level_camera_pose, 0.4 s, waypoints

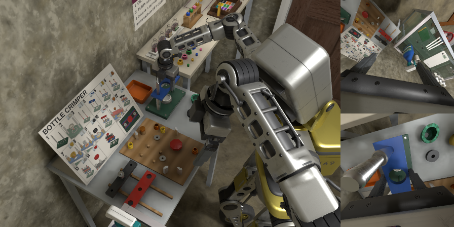R -24 1052 1023, 0 100 0, 87 0 -50, 60. L 59 604 415, -29 96 0, 3 1 -100, 110. Base. Camera 1953, 0 78 63, 100 0 0
R494763506500600500587500450060 L515651354471596500503501400110 B500500500

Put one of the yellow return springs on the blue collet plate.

R494761506500600500586500449073
